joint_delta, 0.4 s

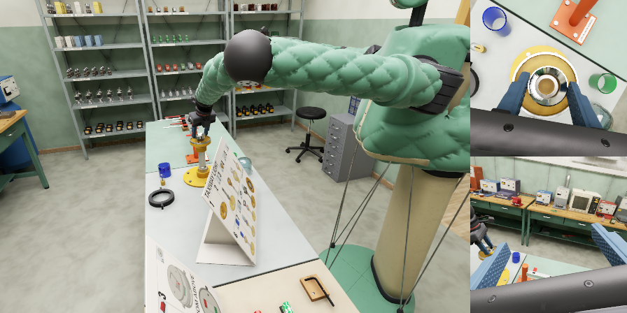R joints 18 86 -7 124 -84 15 -25, 721 -414 1330, 81 58 -7, 56 -74 37, 110. L joints 105 28 -119 98 -90 45 25, 850 6 1009, 28 -28 -92, -72 -70 -1, 51. Torso joints 738. Base. Camera 478 1087 1474, 17 -87 -46, -98 -18 -2

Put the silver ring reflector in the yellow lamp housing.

R500500500500501501499500 L492498497497494496502495 B500500500
